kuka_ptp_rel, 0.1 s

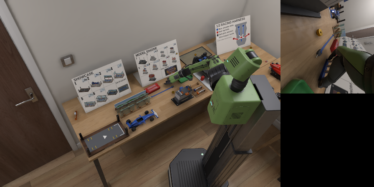R joints -36 55 56 29 6, 244 -630 13, 35 -51 -78, 82 57 0, 54, tips 15 -2 125, 14 91 126, 6 44 66, -10 41 57. Torso joints 819. Base. Camera 547 687 1447, -2 -64 -77, -100 4 0

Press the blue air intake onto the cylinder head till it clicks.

GRIP(39.5)
